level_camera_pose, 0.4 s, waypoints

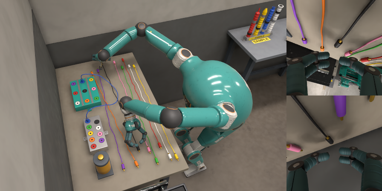R -301 1114 1294, -25 69 68, -96 -24 -11, 21, tips 0 -20 129, 12 19 130, -12 18 131. L -19 1115 606, 28 70 -66, 78 24 58, 20, tips 0 19 129, 12 -18 131, -12 -18 130. Base. Camera 1162, 0 76 65, 100 0 0
R425778573475569568404476489021t500500500i500500500m500500500 L495779402528570434578524558020t500500500i500500500m500500500 B500500500

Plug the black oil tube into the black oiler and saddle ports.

R425789574475568569403477488021i500501500 L495789403528569433579523557021t500501500
